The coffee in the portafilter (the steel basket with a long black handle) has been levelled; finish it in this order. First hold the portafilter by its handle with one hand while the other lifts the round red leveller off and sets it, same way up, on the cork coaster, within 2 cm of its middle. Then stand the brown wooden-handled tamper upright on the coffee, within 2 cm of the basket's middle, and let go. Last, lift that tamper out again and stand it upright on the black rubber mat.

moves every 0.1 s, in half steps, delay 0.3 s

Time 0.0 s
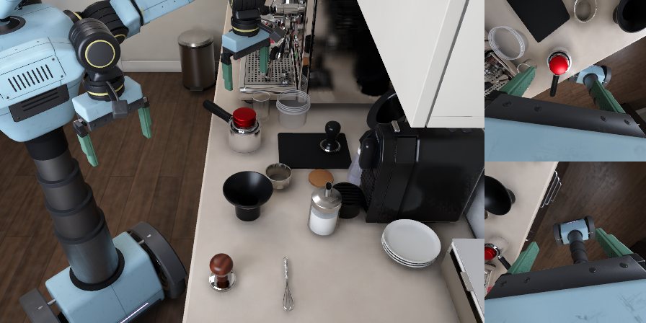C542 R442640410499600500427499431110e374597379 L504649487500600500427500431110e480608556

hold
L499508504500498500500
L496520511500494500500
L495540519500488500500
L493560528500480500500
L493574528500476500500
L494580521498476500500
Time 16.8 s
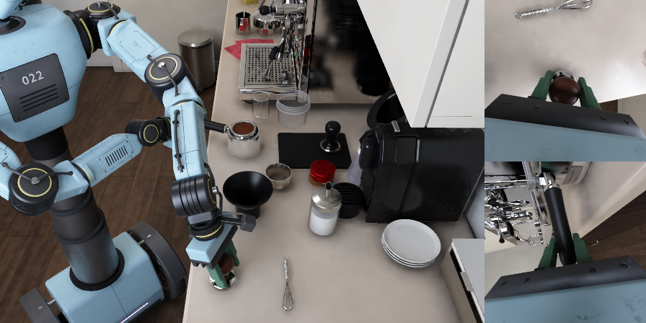C542 R470695507564535568487593465030e387670412 L495699378528595488459500409048e462630455

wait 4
R500500500500500502522 L500484500
L500464500
Re500498500 L502438500e509456507
L501418504
L500410512500500498500
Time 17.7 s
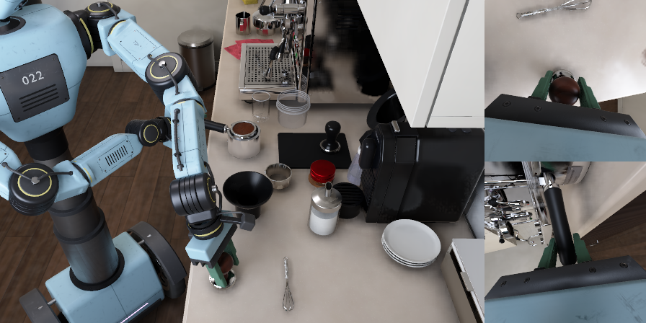C542 R471695507564535568486593465038e387670412 L495697378528595488459500409047e462629456

R498500500 L500416524
R496496490 L503428542500500498500
R492490477 L504442556e541442562
R485482460 L504456572500500498500
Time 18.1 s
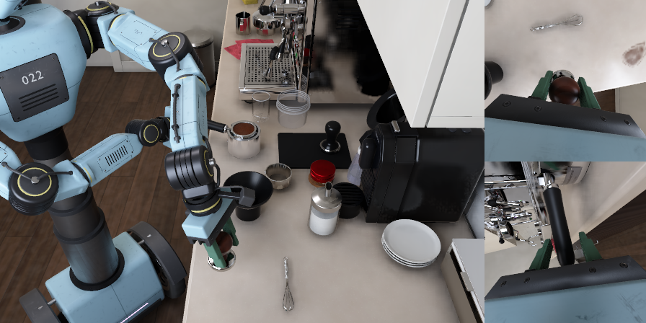C542 R470695507564535568486593465052e387670412 L495680380529595487459500409047e465619458

R479476449 L507468588500500498500
R481466450 L509482600500500498500
R485462460 L508492606500500498500
R490464475 L509498608500500498500e534476604
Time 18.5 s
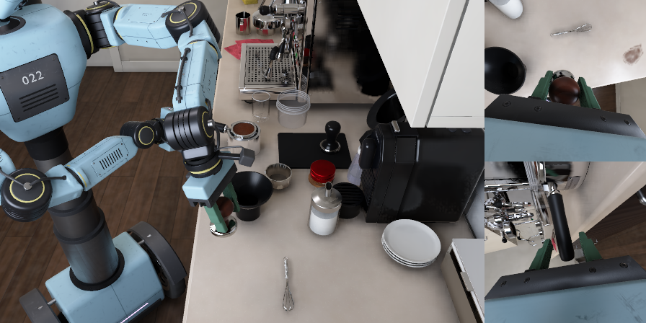C542 R468693501564536568486593465052e385669407 L496669393530594486459500409047e474607471

R496472489 L509498608500500498500
R498484498 L509498608500500498500
L509500608500500498500
L509500608499498496500
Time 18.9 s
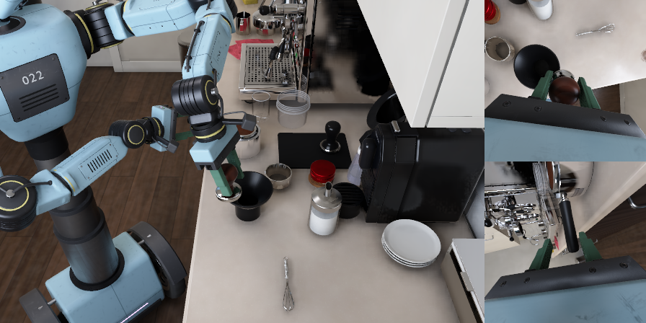C542 R465686493564536568486593465052e383665398 L498668412532594485459500409047e484601493

R500500500 L509498608
L509498608500500498500e495514612
Re502496500 L511500610499500496500e487522614
L509500608e482534617
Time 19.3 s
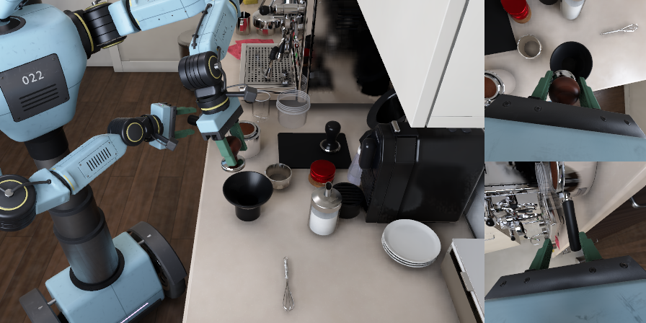C542 R465684493564536568486593465052e383664397 L500667438534593484459500409047e488601516

L509502608500500498500
L510504606500500498500
L510508606499500496500
L509516600
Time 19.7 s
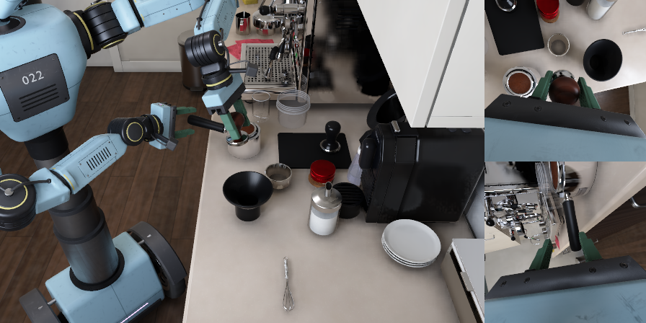C542 R465684493564535568486593465052e383664397 L501667461536592483459500409047e486606541

L507522586
L506528556502498498500
L503532528
L502524510
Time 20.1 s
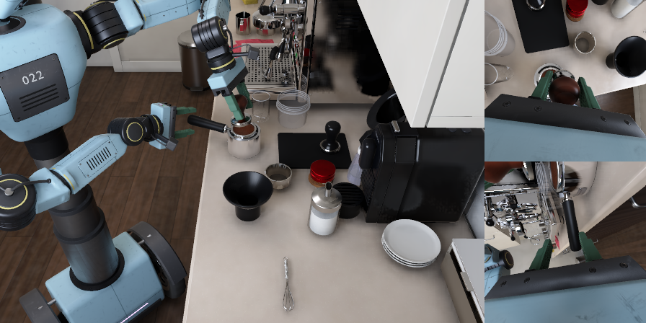C542 R465684493564536568486593465052e383664397 L503670483537591482458499409047e477621564

L501514504
hold
hold
hold
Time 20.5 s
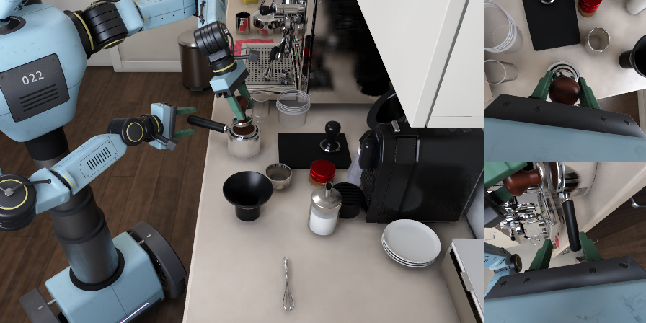C542 R465684493564536568486593465052e383664397 L504676488538591483459500409047e471628571

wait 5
L503508493
L506518489
L505520493
L502514498
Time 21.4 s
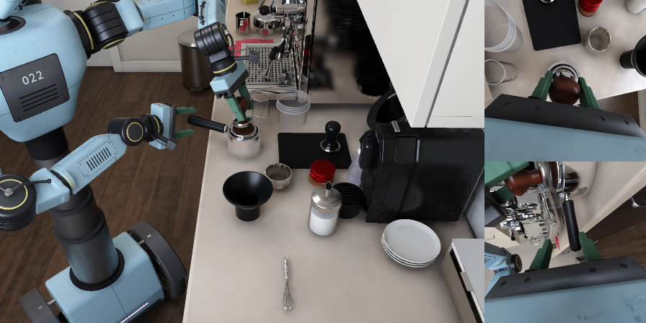C542 R465684493564535568486593465052e383664397 L504676488538591483459500409047e471628571

L496508503
L494504503500500502500
L496504501503500508500
L502506500504500511500
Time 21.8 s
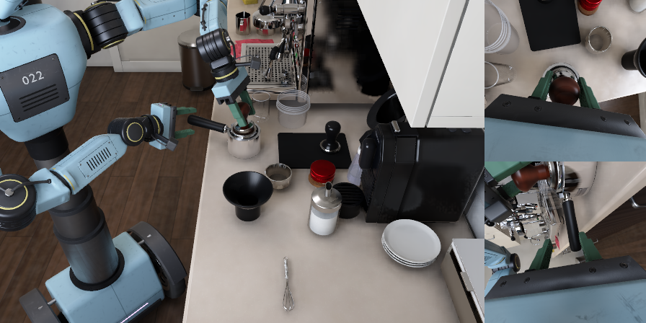C542 R465684493564536568486593465052e383664397 L505680487538591483459500409047e473627570

L504506497504500513500
R500500500 L502504498504500513500
hold
L500502500502500502532
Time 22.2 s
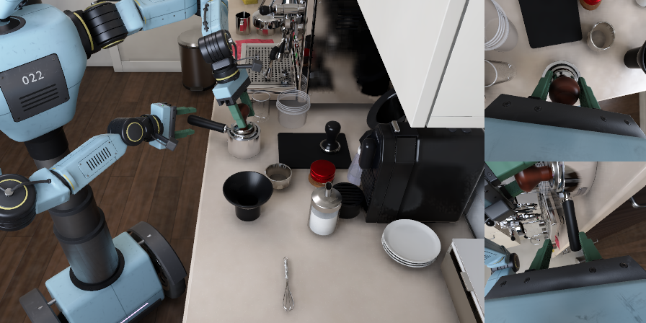C542 R465684493564535568486593465052e383664397 L504681487534593485459500409047e473626569

L500500500
hold
hold
hold
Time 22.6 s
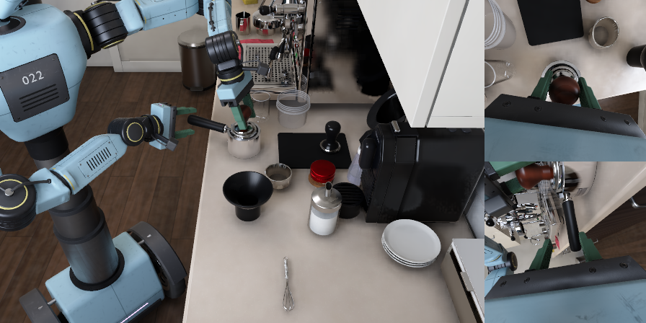C542 R465684493564535568486593465052e383664397 L505682487528595487459500409055e475625567

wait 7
L498500500
L496500503500500500460
L496500503500500500460
L498502502500500500460
L500502500500500500460
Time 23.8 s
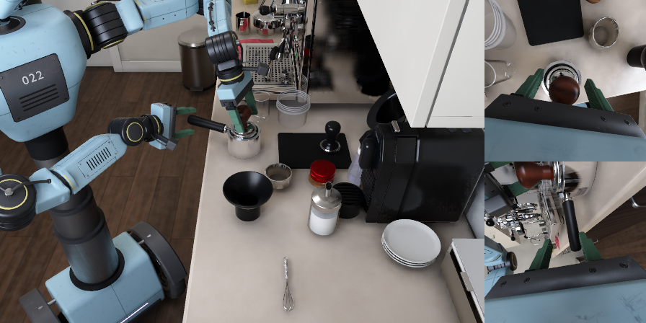C542 R465684493564535568486593465052e383664397 L504682487528595487459500409079e475625567

L500500500500500500460
L500500500500500500490
L500500500500500500490
L500500500500500500490
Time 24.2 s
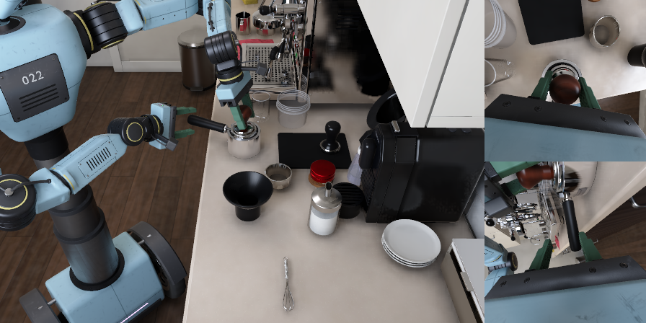C542 R465684493564535568486593465052e383664397 L504682487528595487459500409048e475625567

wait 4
L500488500
L500476500
L506460499
L518450499
L548456496500498500500
L580470494500494500500
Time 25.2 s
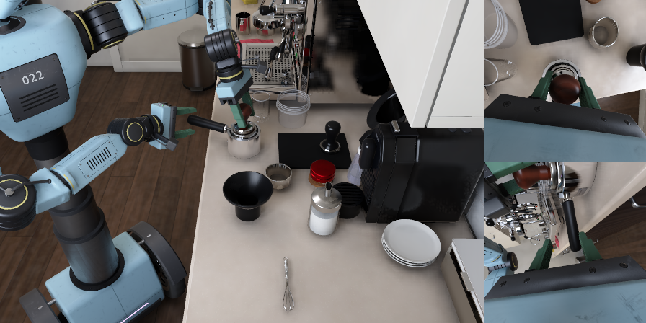C542 R465684493564536568486593465052e383664397 L504681487528595487459500409047e475625567

L600484493500492500500
L606496492500490500500
L598512491500490498500
L586528491500492498500
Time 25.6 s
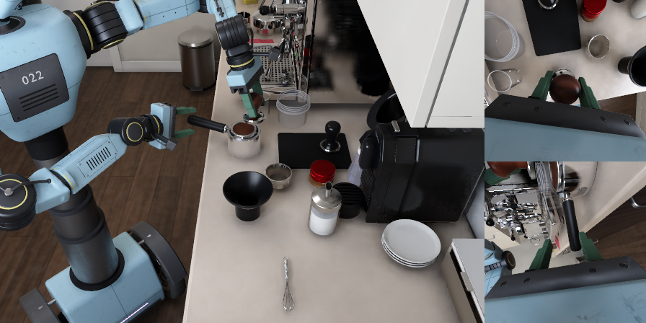C542 R465684493564535568486593465052e383664397 L514672487528595488461500408047e477622565

L566548495500494500500
L546564498500494500500
L526564499500494498500
L510554498
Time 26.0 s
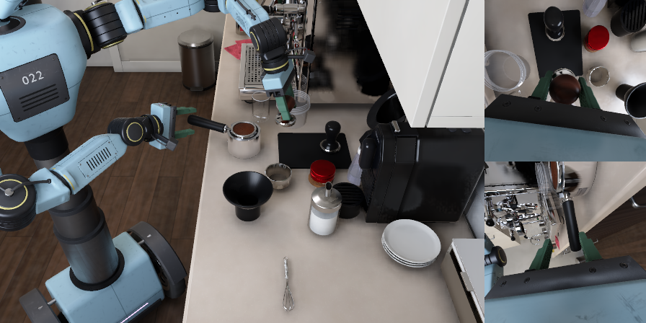C542 R465684493564536568486593465052e383664397 L535674485529595490467500406047e482617555

L502534500
L500516500
L498504500
hold
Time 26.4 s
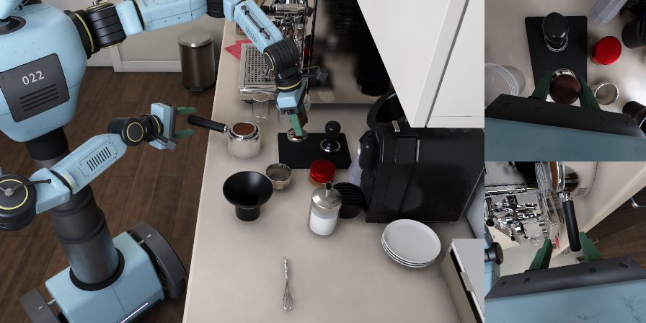C542 R465684493564536568486593465052e383664397 L542687485530595491471500404047e485619550

hold
hold
L500512500
L500526500
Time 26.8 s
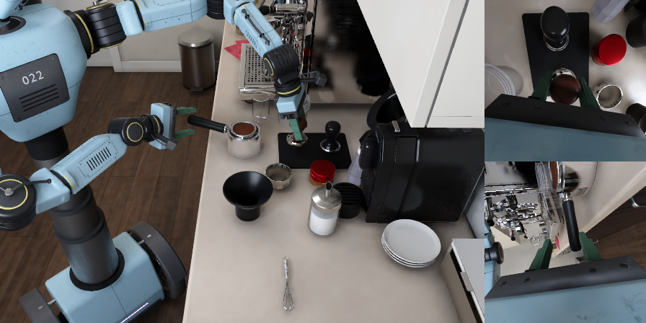C542 R465684493564535568486593465052e383664397 L541689485530595491471500404047e485620550

L500534500
L500532500
L498526500
L498518500
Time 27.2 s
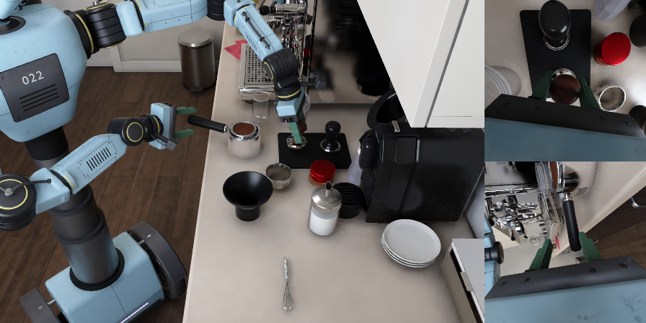C542 R465684493564536568486593465052e383664397 L542693485530595491471500404047e485620549

L500508500
L500504500500498502530
hold
hold
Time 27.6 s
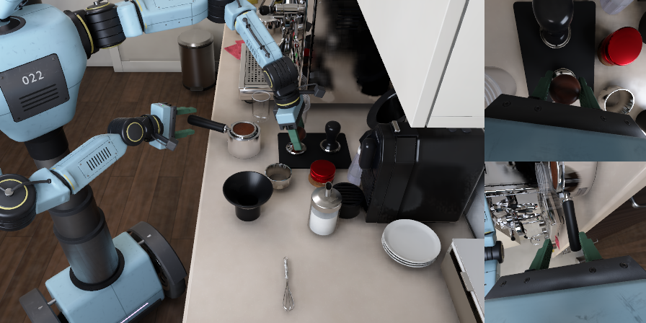C542 R465684493564536568486593465052e383664397 L542698485530595491471500404047e486622548

hold
hold
hold
hold
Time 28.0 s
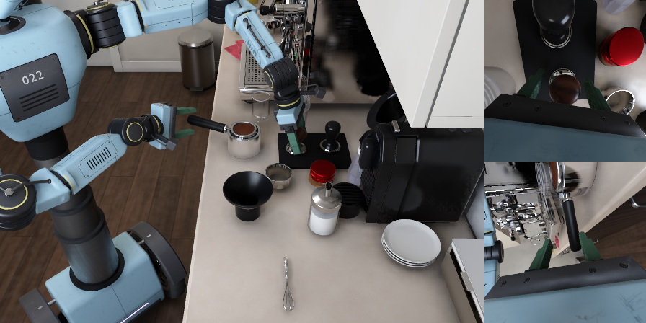C542 R465684493564535568486593465052e383664397 L542698485529595491471500404076e486622548

hold
L500486500
L500470500
L500448500
L498430500
L492416501500500498500
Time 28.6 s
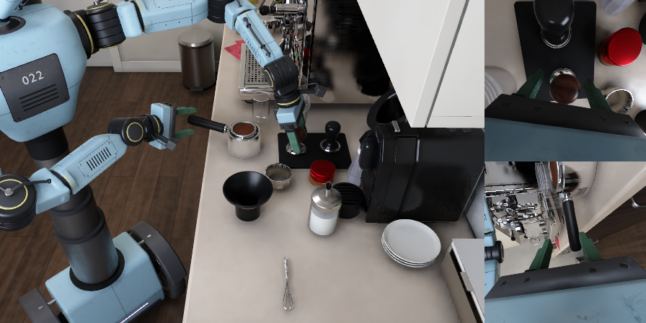C542 R465684493564535568486593465052e383664397 L541696485529595491471500404077e486621548

L480414501
L464426502
L454444502
L458464503
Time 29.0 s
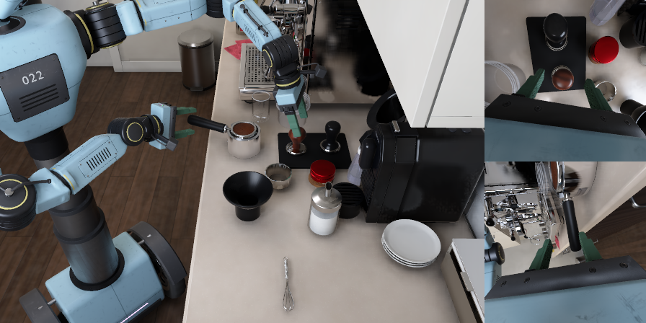C542 R465684493564535568486593465052e383664397 L541683485530595491471500404077e484619551

L470480503
L486490500
hold
hold
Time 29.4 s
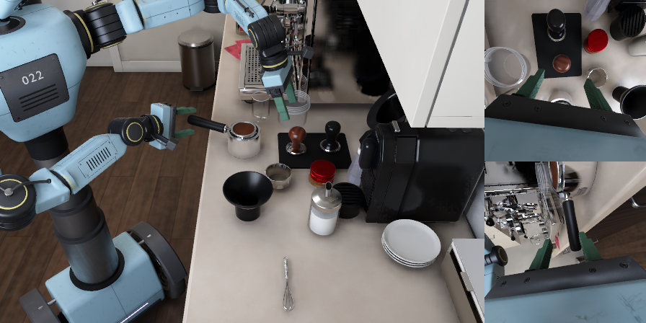C542 R465684493564535568486593465052e383664397 L531670485530595491472500404077e482619556

hold
hold
hold
hold
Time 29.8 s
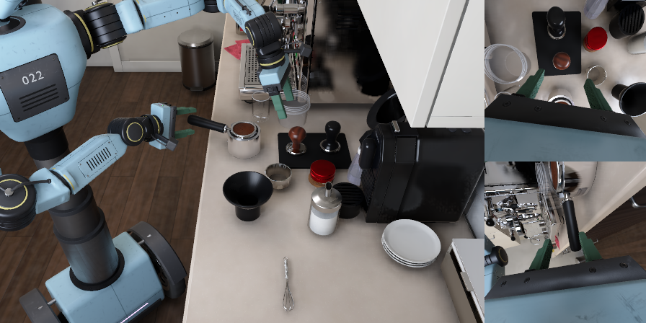C542 R465684493564535568486593465052e383664397 L530669485530595491472500404077e481619557

hold
hold
hold
hold
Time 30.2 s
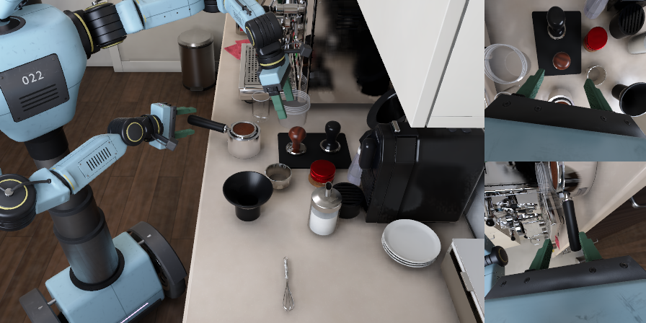C542 R465684493564535568486593465052e383664397 L530669485530595491472500404077e481619557

hold
hold
hold
hold
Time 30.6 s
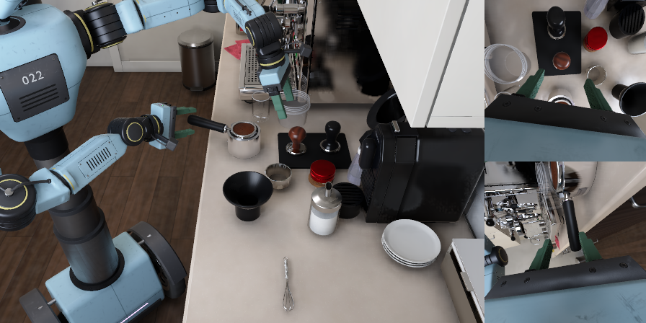C542 R465684493564535568486593465052e383664397 L530669485530595491472500404077e481619557

done
